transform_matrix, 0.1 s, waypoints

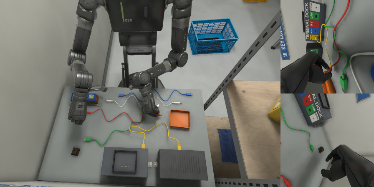R 534 -300 125, 8 -49 -87, 99 16 0, 15, tips 15 26 125, 15 68 126, 6 43 74, -10 40 66, -21 39 59. L 478 103 33, 22 65 -73, -95 30 -2, 0, tips 15 -37 125, 16 -58 127, 6 -44 67, -10 -41 60, -21 -40 54. Base. Camera 802 29 901, -46 -2 -89, 1 100 -3
right matrix: -0.139 0.987 0.079 0.534 0.857 0.160 -0.490 -0.300 -0.496 -0.001 -0.868 0.125; gripper: 0.015; thumb: 0.015 0.026 0.125; index: 0.015 0.068 0.126; middle: 0.006 0.043 0.074; ring: -0.010 0.040 0.066; little: -0.021 0.039 0.059
left matrix: -0.201 -0.955 0.220 0.478 -0.698 0.297 0.652 0.103 -0.687 -0.023 -0.726 0.033; gripper: 0.000; thumb: 0.015 -0.037 0.125; index: 0.016 -0.058 0.127; middle: 0.006 -0.044 0.067; ring: -0.010 -0.041 0.060; little: -0.021 -0.040 0.054
base: 0.000 0.000 0.000

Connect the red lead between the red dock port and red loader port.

right matrix: -0.148 0.985 0.084 0.534 0.854 0.170 -0.491 -0.300 -0.498 0.000 -0.867 0.125; thumb: 0.015 0.025 0.125; index: 0.015 0.068 0.125
left matrix: -0.397 -0.848 0.352 0.465 -0.658 0.530 0.536 0.106 -0.640 -0.019 -0.768 0.034; gripper: 0.001; thumb: 0.015 -0.043 0.123; index: 0.018 -0.049 0.124; middle: 0.006 -0.044 0.068; little: -0.021 -0.041 0.054
